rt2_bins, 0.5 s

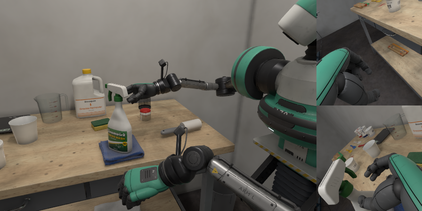R 497 -389 214, 78 54 -30, 57 -82 -1, 39, tips 15 20 124, 24 74 125, 6 74 126, -10 40 66, -22 39 59. L 550 -17 66, 14 -35 -92, -96 17 -21, 20, tips 15 -22 124, 15 -71 126, 6 -44 74, -10 -40 66, -22 -39 60. Camera 624 416 469, -30 -90 -33, -95 31 -1

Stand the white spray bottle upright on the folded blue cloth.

0 118 102 142 128 128 128 153 128 128 128 128 128 128 128 128 128 128 128 128 128 128 128 128 128 128 128 128 128 201 128 128 128 128 128 128 128 128 128 128 128 128 128 128 128
